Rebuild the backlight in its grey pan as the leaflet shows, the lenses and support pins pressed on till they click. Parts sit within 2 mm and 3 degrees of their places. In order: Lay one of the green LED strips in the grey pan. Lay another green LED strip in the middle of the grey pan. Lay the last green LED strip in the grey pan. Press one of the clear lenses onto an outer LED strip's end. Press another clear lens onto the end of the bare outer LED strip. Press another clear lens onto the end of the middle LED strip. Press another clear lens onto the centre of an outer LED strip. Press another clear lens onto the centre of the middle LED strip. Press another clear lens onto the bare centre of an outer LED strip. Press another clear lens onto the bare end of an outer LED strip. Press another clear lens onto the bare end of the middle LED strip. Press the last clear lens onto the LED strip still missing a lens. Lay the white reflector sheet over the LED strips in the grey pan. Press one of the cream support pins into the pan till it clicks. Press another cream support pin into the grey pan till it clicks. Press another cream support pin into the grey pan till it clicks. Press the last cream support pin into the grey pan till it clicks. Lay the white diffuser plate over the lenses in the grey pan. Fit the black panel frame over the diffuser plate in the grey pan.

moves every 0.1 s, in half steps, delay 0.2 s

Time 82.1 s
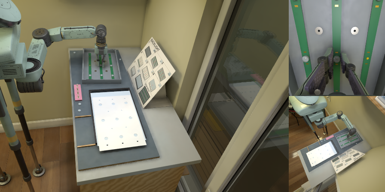C539 R452718597500600500402500482019e365670577

R500494500
R500460500
R500430500
R500446500
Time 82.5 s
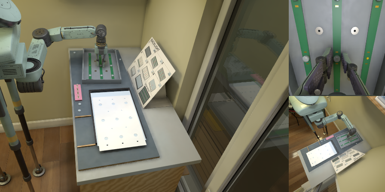C539 R452716597500600499402500482022e365670577

R500482500
hold
hold
hold
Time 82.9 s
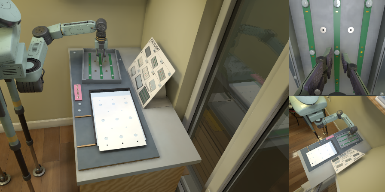C539 R452707597500600500402500482022e366666576

hold
B499503500
B499510500
B500520500
B500528500
B500530500
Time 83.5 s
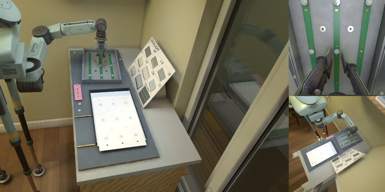C539 R451707598500600500402500482022e366666578

B500526500
B500518500
hold
hold
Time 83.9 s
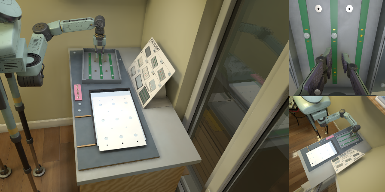C539 R447708610500600500402500482022e362666589

hold
hold
hold
hold
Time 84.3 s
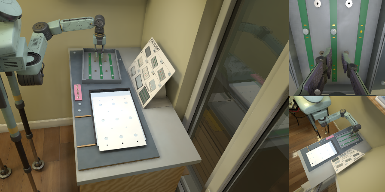C539 R447707612500600500402500482022e361666591

hold
R498488462500500500504
R495478422
R493482398e479482492
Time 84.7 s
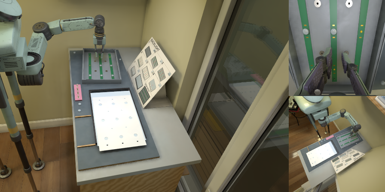C539 R447707611500600500402500481022e361666591

R495494395e481484493
R494502396e489488495
R493506392e495490496
R494506390e501488496
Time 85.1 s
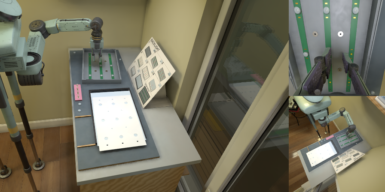C539 R446705590500600501402500482026e358663589

R494506390e507490498
R494504390e515486498
R495504393e521482498
R495506393e528478496
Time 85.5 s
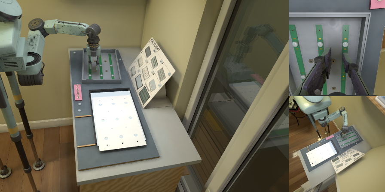C539 R444706567500600501402500482026e358660588

R494506390e535478495
R494504390
R494504390e563500503
R494506390e572500502
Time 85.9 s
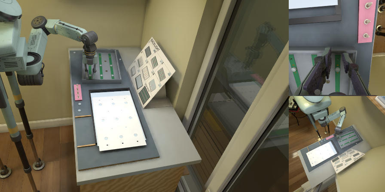C539 R443707544500600501402500482026e363655588

R494506390e586504497
R495504395e591502493
R494504390e606506486
R493506392e613506476
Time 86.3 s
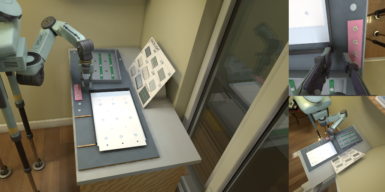C539 R442708521500600501402500482026e378654587

R495508395e620512465
R496510391e621504453
R494514396e618508444
R494522417e591508449
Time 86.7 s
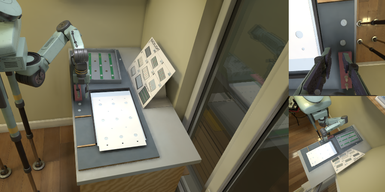C539 R440709498500600500402500482026e402655582

R497528443e558504462
R497520472e526502480
R498506491
hold
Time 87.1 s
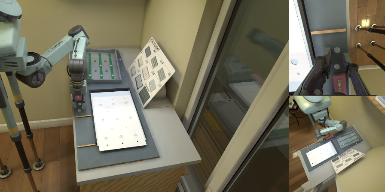C539 R439714482500600500402500482026e422655571

hold
hold
hold
R501524498
R501542498500500500481
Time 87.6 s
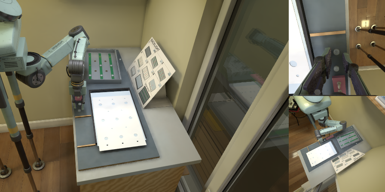C539 R439714482500600500402500482026e423656571

R501532498
R500510500
hold
R500500500
